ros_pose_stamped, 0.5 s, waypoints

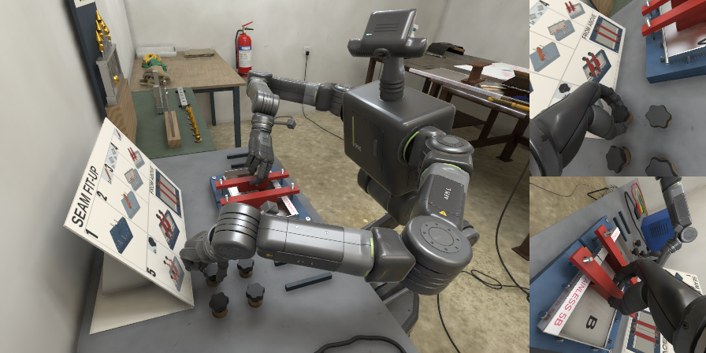R 469 -39 874, 41 -2 -91, 0 100 -2, 20, tips 15 27 125, 24 63 126, 6 63 126, -10 43 56, -22 41 51. L 644 227 835, 0 0 -100, -49 87 0, 31, tips 15 -24 125, 24 -70 125, 6 -69 125, -10 -41 57, -22 -41 51. Base. Camera 677 658 1353, -28 -79 -55, -95 32 2
right_pose: {position: {x: 0.4688, y: -0.0392, z: 0.8737}, orientation: {x: 0.001, y: 0.977, z: -0.009, w: 0.211}}
right_gripper: {position: 0.0204}
right_thumb: {thumb_x: 0.0154, thumb_y: 0.0273, thumb_z: 0.1246}
right_index: {index_x: 0.0237, index_y: 0.0627, index_z: 0.1258}
right_middle: {middle_x: 0.0063, middle_y: 0.0627, middle_z: 0.1258}
right_ring: {ring_x: -0.0098, ring_y: 0.0431, ring_z: 0.0556}
right_little: {little_x: -0.0216, little_y: 0.0415, little_z: 0.0506}
left_pose: {position: {x: 0.6439, y: 0.2267, z: 0.8350}, orientation: {x: -0.253, y: 0.967, z: -0.001, w: 0.001}}
left_gripper: {position: 0.0310}
left_thumb: {thumb_x: 0.0153, thumb_y: -0.0236, thumb_z: 0.1246}
left_index: {index_x: 0.0239, index_y: -0.0697, index_z: 0.1255}
left_middle: {middle_x: 0.0065, middle_y: -0.0694, middle_z: 0.1249}
left_ring: {ring_x: -0.0097, ring_y: -0.0413, ring_z: 0.0568}
left_little: {little_x: -0.0217, little_y: -0.0411, little_z: 0.0514}
base: {forward: 0.0000, left: 0.0000, turn_left: 0.000}

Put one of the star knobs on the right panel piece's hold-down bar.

right_pose: {position: {x: 0.4681, y: -0.0395, z: 0.8702}, orientation: {x: 0.002, y: 0.978, z: -0.003, w: 0.208}}
right_gripper: {position: 0.0057}
right_thumb: {thumb_x: 0.0159, thumb_y: 0.0434, thumb_z: 0.1191}
right_index: {index_x: 0.0226, index_y: 0.0546, index_z: 0.1226}
right_middle: {middle_x: 0.0057, middle_y: 0.0552, middle_z: 0.1228}
right_ring: {ring_x: -0.0099, ring_y: 0.0433, ring_z: 0.0553}
right_little: {little_x: -0.0213, little_y: 0.0415, little_z: 0.0507}
left_pose: {position: {x: 0.6326, y: 0.2162, z: 0.8652}, orientation: {x: -0.269, y: 0.963, z: -0.001, w: 0.000}}
left_gripper: {position: 0.0156}
left_thumb: {thumb_x: 0.0172, thumb_y: -0.0345, thumb_z: 0.1226}
left_index: {index_x: 0.0232, index_y: -0.0642, index_z: 0.1245}
left_middle: {middle_x: 0.0065, middle_y: -0.0661, middle_z: 0.1241}
left_ring: {ring_x: -0.0107, ring_y: -0.0428, ring_z: 0.0553}
left_little: {little_x: -0.0215, little_y: -0.0414, little_z: 0.0512}
